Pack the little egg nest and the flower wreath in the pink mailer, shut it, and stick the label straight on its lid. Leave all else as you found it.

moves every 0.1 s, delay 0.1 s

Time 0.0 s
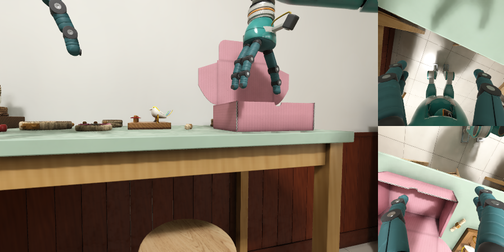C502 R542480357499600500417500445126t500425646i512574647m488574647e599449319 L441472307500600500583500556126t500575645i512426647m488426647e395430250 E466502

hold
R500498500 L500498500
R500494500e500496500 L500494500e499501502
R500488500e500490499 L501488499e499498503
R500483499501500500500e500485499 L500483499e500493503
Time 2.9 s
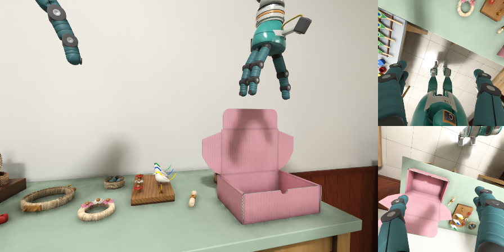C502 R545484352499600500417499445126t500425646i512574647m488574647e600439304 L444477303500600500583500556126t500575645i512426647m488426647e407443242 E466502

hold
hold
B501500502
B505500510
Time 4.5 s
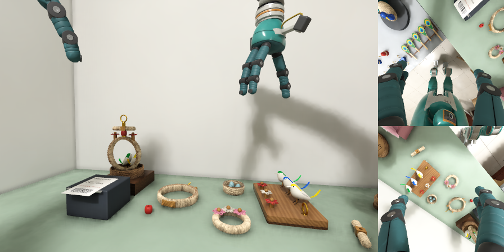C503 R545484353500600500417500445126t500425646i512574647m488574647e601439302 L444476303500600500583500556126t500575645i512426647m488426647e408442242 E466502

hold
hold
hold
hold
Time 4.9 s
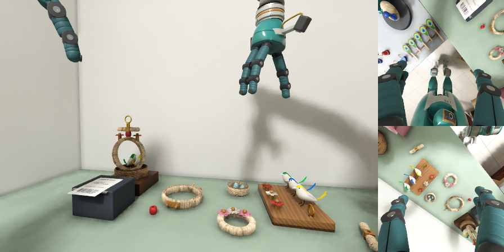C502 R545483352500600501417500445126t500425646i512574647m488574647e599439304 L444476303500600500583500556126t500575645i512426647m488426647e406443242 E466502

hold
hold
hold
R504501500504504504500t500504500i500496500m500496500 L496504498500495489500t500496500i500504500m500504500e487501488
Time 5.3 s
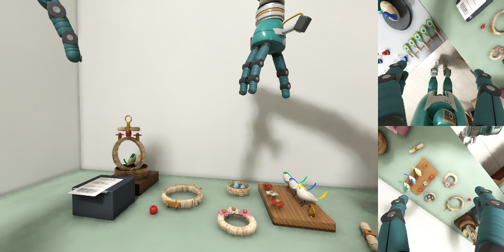C502 R545483352500600501417500445126t500425646i512574647m488574647e599439304 L444476303500600500583500556126t500575645i512426647m488426647e407443242 E466502

R507503500508509508500t500512500i500488500m500488500 L491509497500489478500t500488500i500512500m500512500e474511480
R507504499509511510500 L488512496500484471500t500488500i500512500m500512500
R508504499509511511500t500510499i500490499m500490499 L487513495500482467500t500490500i500511500m500511500
R509505500510512513500t500507499i500490499m500490499 L486515494499480465500t500493500i500511500m500511500
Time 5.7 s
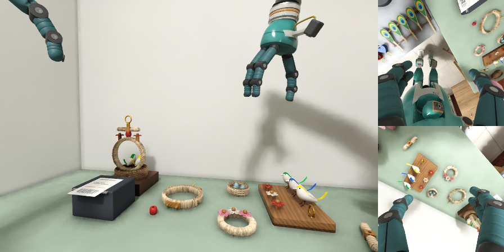C502 R547485353489599512410495456109t500436646i512562647m488562647e608446302 L441480302533594503567474569109t500564646i512438647m488438647e397448235 E466502

R509506501510513514500t500506500i500491500m500491500 L487515494497478464500t500494500i500511500m500511500
R509507501509514516500t500506500i500495500m500495500 L488515495496477464500t500494500i500511500m500511500
R508508501508514517500t500501500 L488516495495476465500t500494500i500511500m500511500
R505511502506515518500t500504501i500492500m500492500 L488516495494475465500t500493500i500511500m500511500
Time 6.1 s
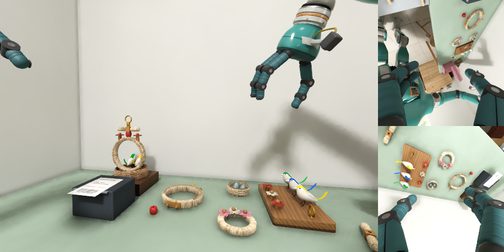C502 R551488353471591530406479474093t500444646i512554647m488554647e620464297 L436486300574564519519453586089t500556646i512450647m488450647e383467220 E466502

R502513504504515519500t500499500i500498500m500498500 L489516495493475466500t500492500i500511500m500511500
R498515506501514519500t500503500i500497500m500497500 L490516496491475467500t500491500i500512500m500512500
R493517507497513519500i500503500m500503500 L490515497490474468500t500491500i500512500m500512500
R487518510493511517500i500502500m500502500 L491515497488473469500t500491500i500511500m500511500
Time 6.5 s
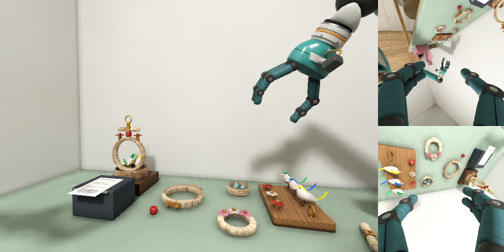C502 R550494356455579542412454493088t500445646i512550647m488550647e627481290 L432492299585526545463470588066t500547646i512463647m488463647e376484200 E466502

R482518512489509515500 L491516497487473469500t500492500i500505500m500505500
R479516514485507514500e494491510 L491515498485473470500t500489500i500505500m500505500
R477515516483506512500e490484516 L492515498483473472500t500488500
R479512517482505511500 L492513498482473474500t500497499i500505499m500505499
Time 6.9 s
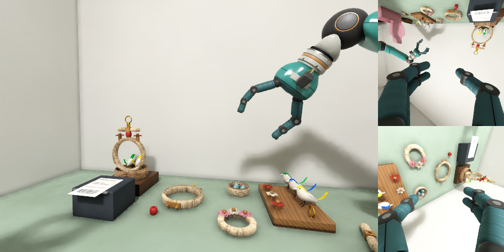C502 R542501361443575534425436515088t500446646i512551647m488551647e626484291 L427498298567503574426514566047t500536646i512471647m488471647e376494182 E466502

R482510518481505509500 L492514499481472474500t500488497i500511497m500511497
R487505519482507508500 L492511500479472476500t500496499i500502499m500502499
R493505520482509506500 L491513500477472477500t500497500i500497500m500497500
R499507521483512503500 L491511500477472478500
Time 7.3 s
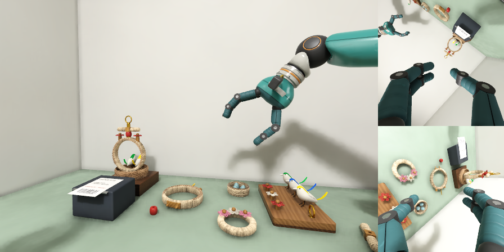C502 R534505369435574519437434540088t500446646i512551647m488551647e619475300 L423504298533511594422559521031t500527644i512478645m488478645e377491173 E466502

R504509522484515500500 L491511500476472479500i500496501m500496501e496483519
R507514522484519497500 L492511499475473481500
R508518522483521493500 L493511498474473481500
R508521523484523489500 L493509498472473482500
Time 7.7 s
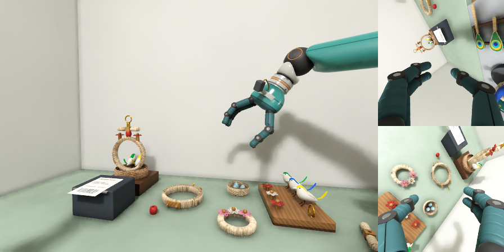C502 R536510378440579514450449570088t500446646i512551647m488551647e613469307 L419510297502541591447578466038t500528645i512473646m488473646e375483181 E466502

R507524523485523487500 L494509498471474483500
R506525522487523486500 L494507498470474483500
R505526520488523485500 L495506497470474484500
R505525518489522485500 L497505497470475485500
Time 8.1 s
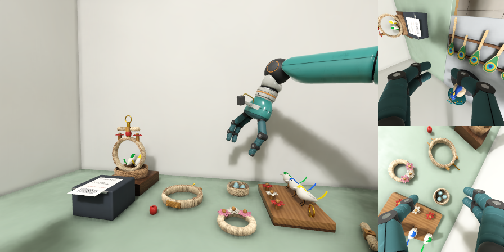C502 R539521388462592511471477593088t500446646i512552647m488552647e602476317 L416514296486577562489561421038t500528645i512473647m488473646e376478200 E466502

R504524517491520485500 L497505498471477485500e513484541
R503522516492518485500 L497504499474480486500e513485533
R502520514493517486500 L498502499477482488500
R502518513495516488500 L498502499481484490500
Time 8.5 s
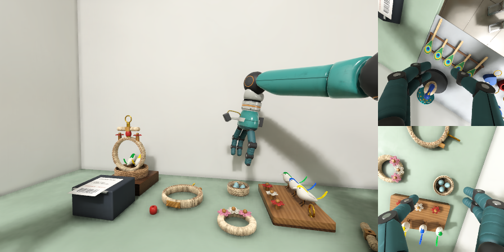C503 R541532395486599504496495600088t500446646i512552647m488552647e586481325 L415516294491598520527522406038t500528645i512473647m488473647e381472217 E466502

R502518511496514489500 L498504499484487491500
R501510507497508493500 L499501500491492494500
L500500500
hold
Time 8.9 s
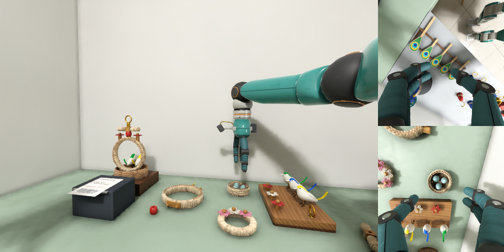C503 R542538399500600499512501599088t500446646i512552647m488552647e572483330 L415517293501600500544500410038t500528645i512473647m488473647e385472225 E466502

hold
R494516500501500500500
R488531500
R490537499
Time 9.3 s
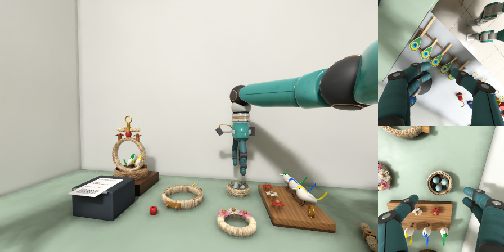C502 R540542399500600500512500599088t500446646i512552647m488552647e571484330 L415517293500600500543500410038t500528645i512473647m488473647e385472225 E466502

R496534500
R499527500
R500518500
R500509500
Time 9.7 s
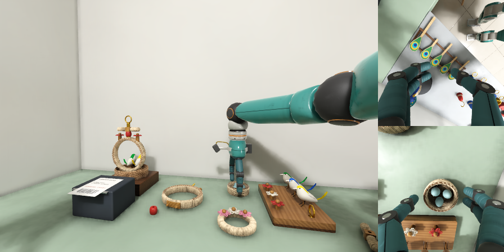C502 R538555398500600500512500599088t500446646i512552647m488552647e568491329 L415517293500600500543500410038t500528645i512473647m488473647e385472225 E466502

hold
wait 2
Rt500505500i500496500m500496500
Rt500506500i500495500m500495500
Ri500495500m500495500
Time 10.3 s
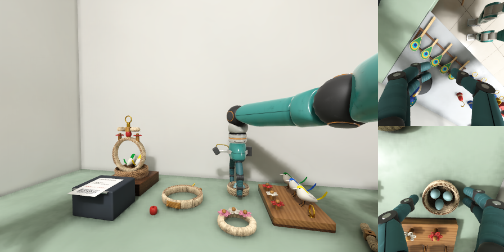C502 R538557398500600500512500599087t500447646i512551647m488551647e568492329 L415517293500600500543500410038t500528645i512473647m488473647e385472225 E466502

Ri500495500m500495500
Ri500495500m500495500
Rt500502500i500495500m500495500
Rt500503500i500495500m500495500
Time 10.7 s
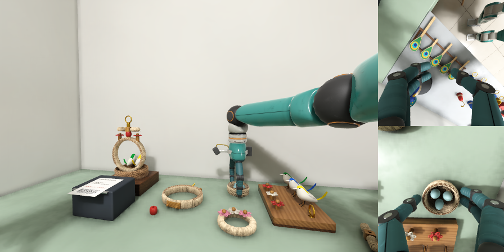C502 R538557398500600500512500599076t500452646i512545647m488545647e568492329 L415517293500600500543500410038t500528645i512473647m488473647e385472225 E466502

Rt500503500i500495500m500495500
Rt500504500i500495500m500495500
Rt500504500i500495500m500495500
Rt500505500i500495500m500495500
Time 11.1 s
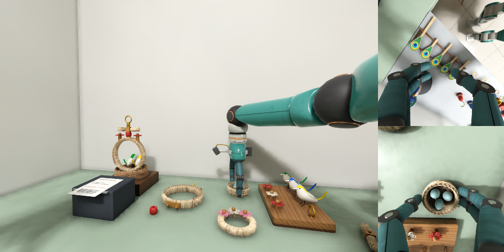C502 R538557398500600500512500599067t500455646i512539647m488540647e568492329 L415517293500600500543500410038t500528645i512473647m488473647e385472225 E466502

Rt500499500i500495500m500501500
Rt500499500i500495500m500501500
Rt500503500i500498500m500497500
Rt500510499i500497499m500494499
Rt500514499i500494499m500491499
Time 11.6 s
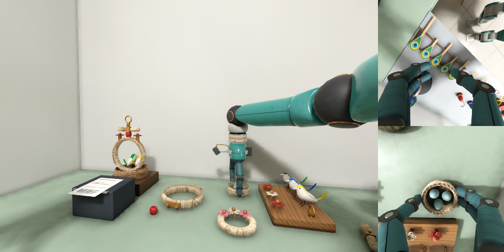C502 R538557398500600500512500599064t500456646i512535647m488538647e568492329 L415517293500600500543500410038t500528645i512473647m488473647e385472225 E466502

R499497500i500493499
R497484498500498500500t500512499i500490499m500490499
R495470494500494500500m500489499
R490470487500480500500t500511498i500490498e515485500
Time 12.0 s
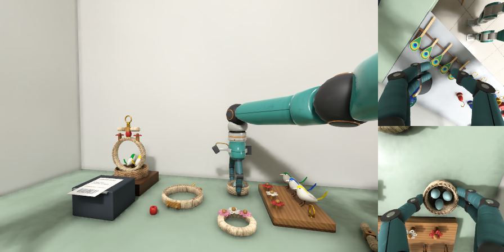C503 R538554398500600500511500599059t500460646i512535647m488537647e569491329 L415517293500600500543500410038t500528645i512473647m488473647e385472225 E466502

R485476482500466499500
R481484478499460499500t500512498i500491498m500490498
R478489476499459500500
R477491475499459500500t500512498m500489498
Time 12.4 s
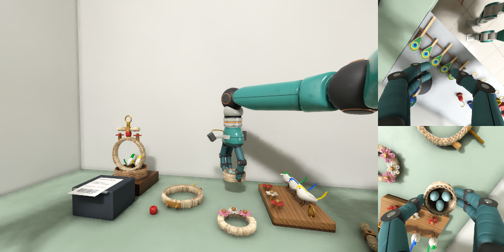C502 R530542389500600501460499592053t500462645i512530646m488534646e576486329 L415517293500600500543500410038t500528645i512473647m488473647e385472225 E466502

R478491475499459499500
R478492475499459499500
R477492475499459500500e501495500
R478491475499459500500
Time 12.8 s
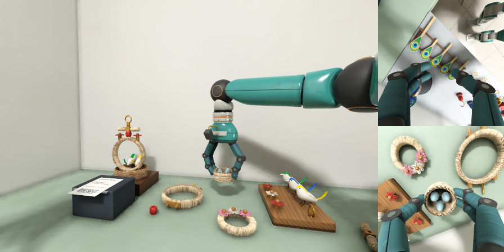C502 R521539378501600501414500550051t500463645i512530646m488533646e577485328 L415517293500600500543500410038t500528645i512473647m488473647e385472225 E466502

R478491475499459500500
R478491475499459500500
R477491476500459500500
R477492475500459499500
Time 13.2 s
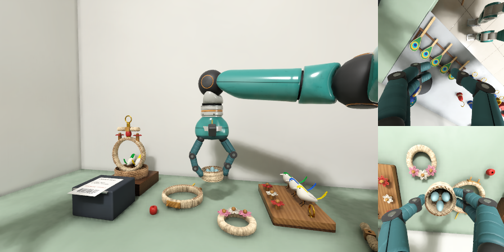C502 R511534367500600501401500490050t500464645i512530646m488532646e575484329 L415517293500600500543500410038t500528645i512473647m488473647e385472225 E466502

R478492475499459499500
R478491475499459500500
R478491475499459500500
R477491475499459500500e486495503
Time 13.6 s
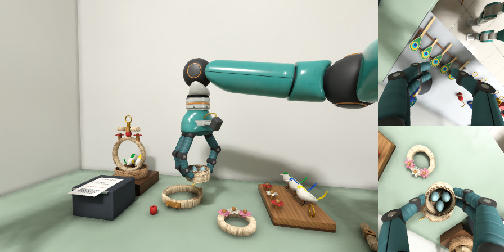C502 R502531357500600501421501439050t500464645i512529646m488532646e572484330 L415517293500600500543500410038t500528645i512473647m488473647e385472225 E466502

R478492476500459499500
R478491476500459499500
R478492475499459500500
R477491475499459500500
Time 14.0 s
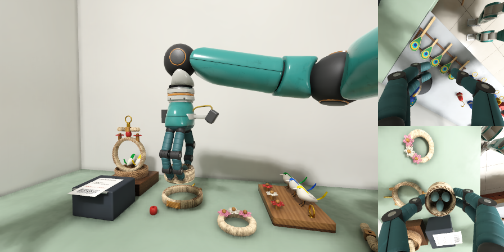C502 R492527347501600501472501404050t500464645i512529646m488532646e565482331 L415517293500600500543500410038t500528645i512473647m488473647e385472225 E466502

R477491475500459500500e481491503
R478491475500459500500e481486502
R478491475499459499500e479490501
R478490475499459500500
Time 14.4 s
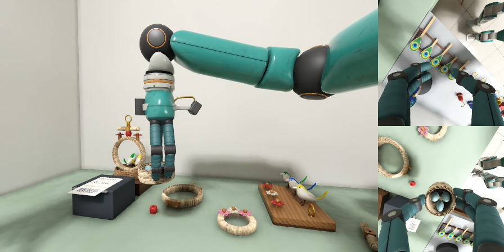C502 R482523335500600501534501406050t500464645i512529646m488532646e556479332 L415517293500600500543500410038t500528645i512473647m488473647e385472225 E466502

R478493475500458500500e477492500
R477491476500458500500e477486499
R479491477500462500500e478489498
R487495486500477500500
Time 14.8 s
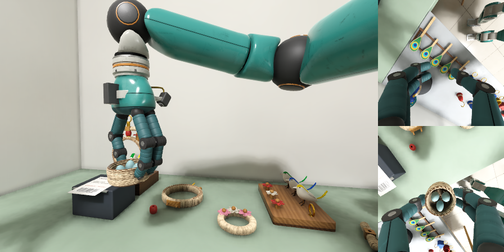C502 R471518323500600501587500451049t500464645i512529646m488532646e544473332 L415517293500600500543500410038t500528645i512473647m488473647e385472225 E466502

hold
hold
L500500500
hold
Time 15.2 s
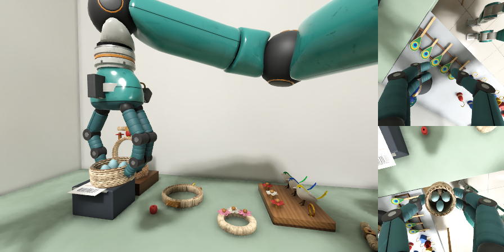C502 R469518321500600501593500463049t500464645i512529646m488532646e542473332 L415517293500600500543500410038t500528645i512473647m488473647e385472225 E466502

B498498495
B496493487
R502499500 B493488478
B489484470
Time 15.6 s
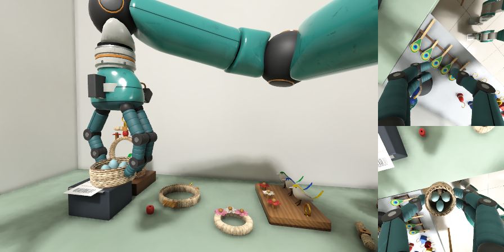C502 R469518321500600501593500463049t500464645i512529646m488532646e545473332 L415517293500600500543500410038t500528645i512473647m488473647e386472227 E466502

R502500500500499500500 B486480462
B484477455
B482474449
B480471443
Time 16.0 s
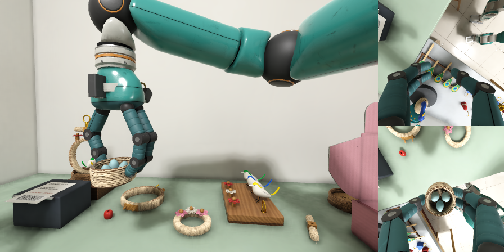C502 R469518321500600501593500464049t500464645i512529646m488532646e543473332 L415517293500600500543500410038t500528645i512473647m488473647e385472225 E466502

B478468438
B476466434
B475465432
R500499499 B475465431
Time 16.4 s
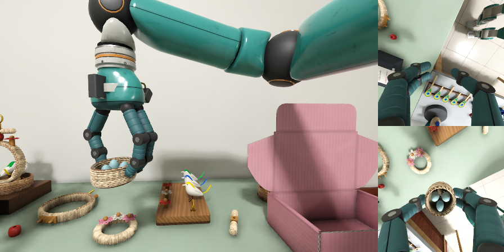C503 R469518321500600501593500464049t500464645i512529646m488532646e543473332 L415517293500600500543500410038t500528645i512473647m488473647e385472225 E466502

B475466431
B475466432
B476467435
B478468438
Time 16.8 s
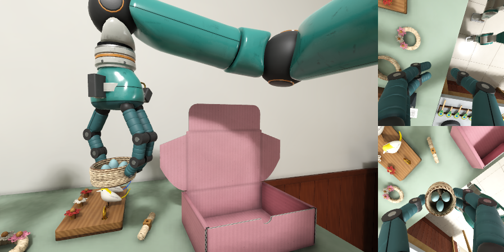C503 R469518321500600501593500464049t500464645i512529646m488532646e543473332 L415517293500600500543500410038t500528645i512473647m488473647e385472225 E466502

B479471443
R499500500 L499501500500500500500 B481473448
L499500499 B484477454
B487480462
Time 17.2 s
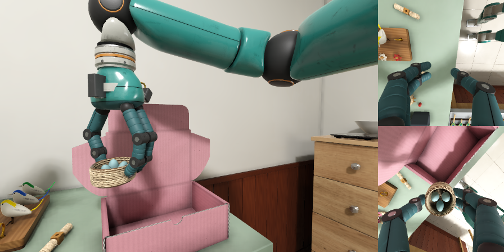C503 R469518321500600501593500464049t500464645i512529646m488532646e542473332 L415517293500600500543500410038t500528645i512473647m488473646e385472225 E466502

B490484470
B493489478
B495493486
hold
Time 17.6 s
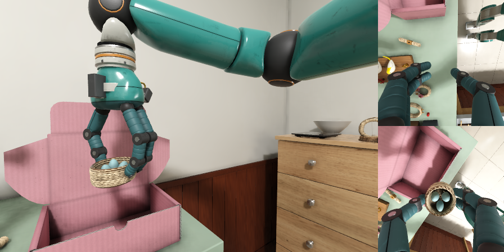C503 R469518321500600501593500464049t500464645i512529646m488532646e542473332 L415517293500600500543500410038t500528645i512473647m488473647e385472225 E466502

hold
hold
hold
hold
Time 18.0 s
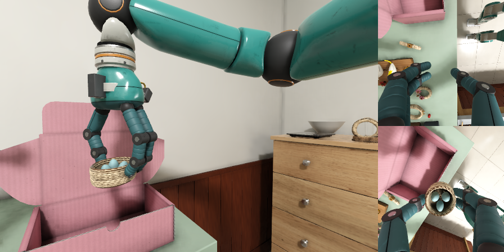C502 R469518321500600501593500464049t500464645i512529646m488532646e543473332 L415517293500600500543500410038t500528645i512473647m488473647e385472225 E466502

hold
E510504
E535515
E568529
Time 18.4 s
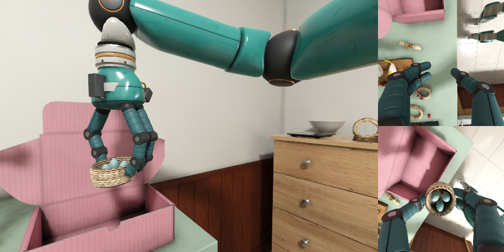C503 R470518321500600501593500463049t500464645i512529646m488532646e543473331 L415517294500600500543500410038t500528645i512473647m488473647e385472226 E466503

E598542
E613548
E609547
E587537
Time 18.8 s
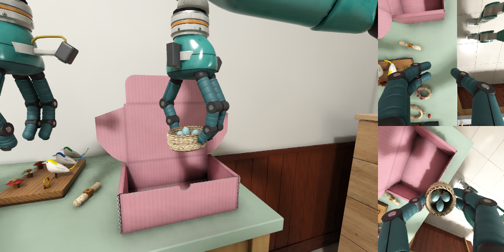C511 R505514324501600501574500433049t500464645i512529646m488532646e577470308 L444513318500600500508500400038t500528645i512473647m488473647e392469266 E487511

E553523
hold
hold
hold
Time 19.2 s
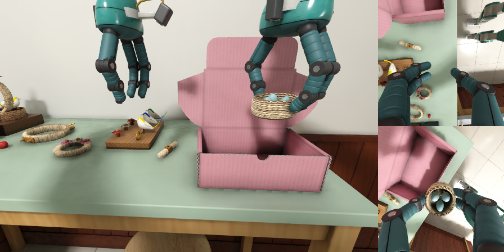C519 R533511318501600500551500414049t500464645i512529646m488532646e597467282 L473510330500600500478500402038t500528645i512473647m488473647e408466295 E504519

hold
hold
hold
R497504507 L486506507
R493508514 L470511514
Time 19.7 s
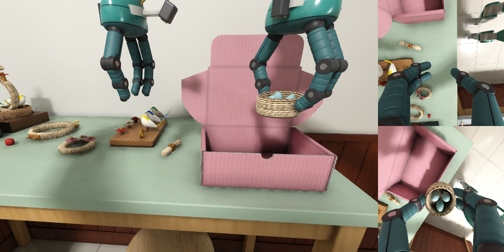C519 R534511318501600500550500413049t500464645i512529646m488532646e598467281 L474510331500600500477500403038t500528645i512473647m488473647e408466296 E505519

R490511519 L459516518
R489512523 L455517521
R489514525 L453518522
R488515526 L452517521
